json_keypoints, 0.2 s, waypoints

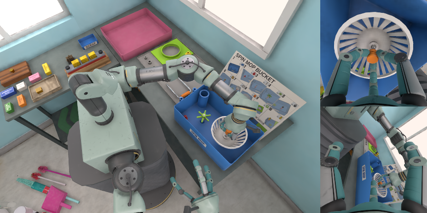R 263 -252 291, -1 100 -7, 93 4 38, 142, tips 0 -82 147, 71 41 147, -71 41 147. L 531 -116 141, 0 1 -100, -33 -94 0, 20, tips 0 15 146, 16 -10 146, -17 -11 145. Base. Camera 161 -353 984, 10 50 -86, 95 -31 -8
{"right": {"points": [264.4, -371.2, 299.1, 187.8, -254.6, 260.2, 337.8, -248.4, 321.4], "thumb": [0.0, -81.8, 146.7], "index": [70.7, 40.8, 146.7], "middle": [-70.7, 40.8, 146.7]}, "left": {"points": [531.4, -117.0, 261.2, 524.2, -135.3, 141.2, 537.4, -97.3, 141.3], "thumb": [0.0, 15.2, 145.5], "index": [16.3, -10.2, 145.6], "middle": [-17.1, -10.6, 145.5]}, "base": [0.0, 0.0, 0.000]}

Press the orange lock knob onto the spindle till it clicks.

{"right": {"points": [264.5, -371.3, 299.2, 188.0, -254.7, 260.2, 337.9, -248.5, 321.4]}, "left": {"points": [531.5, -118.8, 243.8, 523.8, -137.0, 123.8, 536.8, -99.6, 123.8], "thumb": [0.0, -12.3, 127.9], "index": [-19.5, 9.1, 116.6], "middle": [18.9, 8.7, 117.5]}, "base": [0.0, -0.1, 0.000]}
